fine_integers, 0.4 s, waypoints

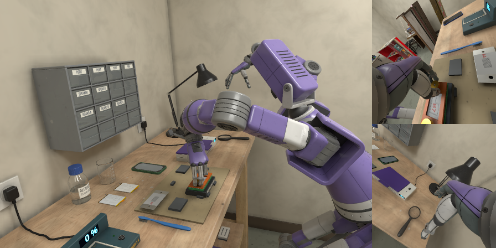R 377 -423 313, 0 0 -100, 100 0 0, 96, tips 15 -12 123, 21 106 124, 4 106 125, -13 107 122. L 473 217 64, 0 0 -100, 46 -89 0, 18, tips 14 -30 124, 24 -62 125, 6 -63 125, -10 -40 61. Base. Camera 248 986 497, 30 -92 -26, -96 -29 -8
37701,-42330,31275,-22213,-22214,-4,9600,1493,-1202,12307,2112,10563,12425,394,10632,12533,-1255,10667,12163,47334,21749,6448,30495,7516,-23,1787,1448,-2979,12409,2392,-6243,12510,595,-6289,12465,-980,-4025,6068,0,0,0

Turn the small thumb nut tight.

37686,-42309,31272,-22212,-22213,4,9600,1492,-1200,12307,2112,10562,12425,393,10631,12533,-1256,10666,12164,47322,21844,6458,31073,-4537,-40,323,1562,-4066,12128,2331,-5856,12412,590,-5888,12312,-979,-4125,5702,1,5,1
